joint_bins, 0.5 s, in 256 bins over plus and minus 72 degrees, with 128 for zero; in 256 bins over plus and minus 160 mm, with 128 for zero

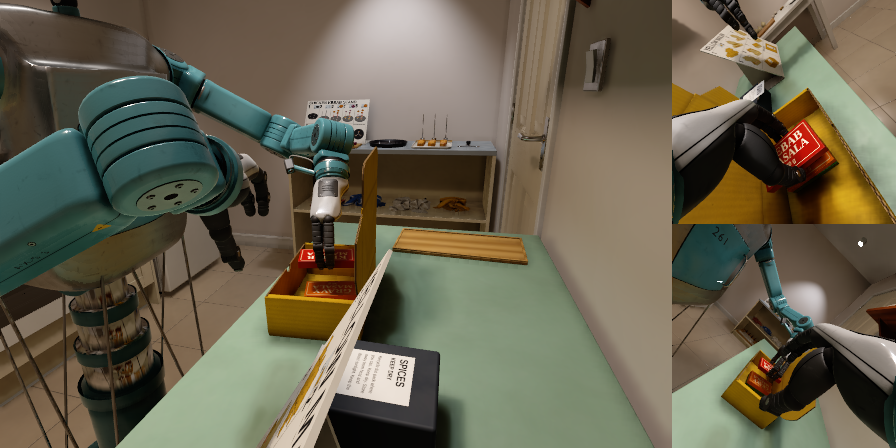R joints 39 39 -12 92 109 -95 -63, 442 -210 1007, -4 47 -88, -7 88 47, 69, tips 15 5 124, 21 89 125, 4 89 125. L joints 62 23 -65 89 73 -64 -25, 483 11 885, -1 0 -100, -18 98 0, 50, tips 14 -11 124, 20 -75 125, 4 -75 126. Torso joints 313. Base. Camera 639 -614 1162, -20 93 -32, 98 20 -3

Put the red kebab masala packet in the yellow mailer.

128 128 128 128 128 128 128 185 128 128 128 128 128 128 128 128 128 122 124 126 115 127 135 117 93 128 128 128 128 128 128 128 128 128 128 128 128 128
